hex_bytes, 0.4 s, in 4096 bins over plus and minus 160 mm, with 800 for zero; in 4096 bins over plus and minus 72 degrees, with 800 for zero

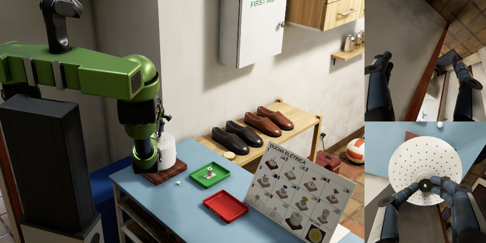R -139 1066 1763, 0 100 -1, -44 -1 -90, 22, tips 0 -20 144, 12 19 146, -12 18 146. L -855 1017 1924, -21 88 43, -37 33 -87, 126, tips 0 75 145, 12 -74 147, -12 -74 147. Base. Camera 2129, -1 49 87, 100 2 0

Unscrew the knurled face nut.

80A80D8057FC804B83C2880078581980086C815800874816800800800800800800000800800800800800800800800800800800800
